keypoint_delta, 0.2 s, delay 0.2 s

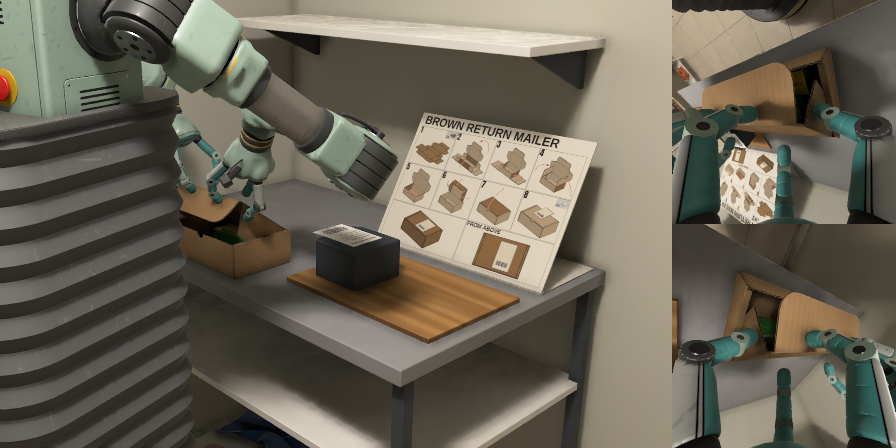R -187 448 1499, -29 86 43, -54 -51 67, 58, tips 0 -41 146, 31 18 146, -30 17 145. L -282 448 1603, 38 88 -27, -70 47 54, 65, tips 0 44 146, 34 -22 146, -31 -18 145. Base. Camera 592, 0 31 95, 100 -1 0

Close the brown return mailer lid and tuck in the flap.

R510520472483492530465463509t500499501i505502501m494503502 L501500499513492491487510511t500493500i492505499m502501500 B500500500
